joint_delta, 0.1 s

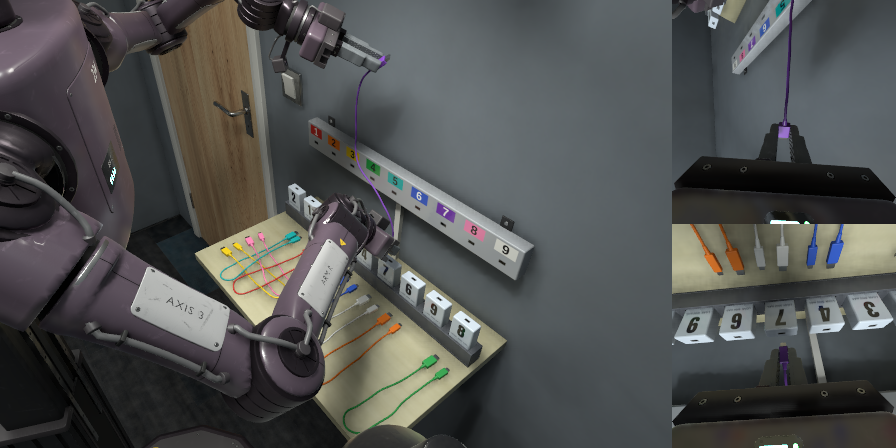R joints 46 14 -76 81 -19 -51 -104, 576 97 136, 62 28 -73, -41 91 0, 11. L joints 51 67 -28 131 -61 -29 100, 551 185 498, 85 -30 -43, 41 89 19, 15. Torso joints 946. Base. Camera 283 -579 796, 20 75 -63, 97 -25 0

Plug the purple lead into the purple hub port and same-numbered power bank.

R500503501502499501500489 L508491496501490494506486 B500500500
